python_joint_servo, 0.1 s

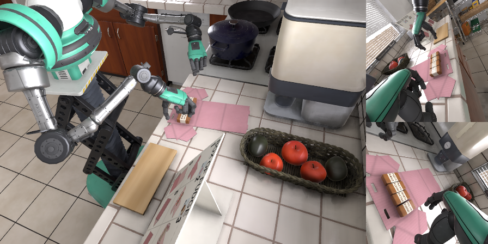R joints 15 36 -32 126 20 -83 23, 419 -134 78, 2 -12 -99, 94 34 -2, 66, tips 15 6 124, 24 87 125, 7 87 125, -10 40 66, -22 39 59. L joints 25 43 -30 99 85 -69 -53, 443 135 67, 3 -17 -99, -22 96 -17, 18, tips 17 -24 106, 17 -70 108, 6 -43 74, -10 -40 66, -21 -39 60. Torso joints 389. Base. Camera 585 -765 723, -16 67 -72, 99 15 -8
right.servo_j([0.262, 0.626, -0.560, 2.191, 0.342, -1.444, 0.406])
right.gripper.move(0.066)
right.move_thumb(0.015, 0.006, 0.124)
right.move_index(0.024, 0.087, 0.125)
right.move_middle(0.007, 0.087, 0.125)
right.move_ring(-0.010, 0.040, 0.066)
right.move_little(-0.022, 0.039, 0.059)
left.servo_j([0.438, 0.742, -0.521, 1.731, 1.480, -1.197, -0.918])
left.gripper.move(0.018)
left.move_thumb(0.017, -0.024, 0.106)
left.move_index(0.017, -0.070, 0.108)
left.move_middle(0.006, -0.043, 0.074)
left.move_ring(-0.010, -0.040, 0.066)
left.move_little(-0.021, -0.039, 0.060)
torso.move(0.389)
base.move(0.000, 0.000, 0.000)

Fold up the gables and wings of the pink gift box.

right.servo_j([0.189, 0.746, -0.468, 2.203, 0.543, -1.264, 0.252])
right.move_thumb(0.015, 0.006, 0.125)
left.move_middle(0.006, -0.043, 0.075)
left.move_ring(-0.009, -0.040, 0.066)
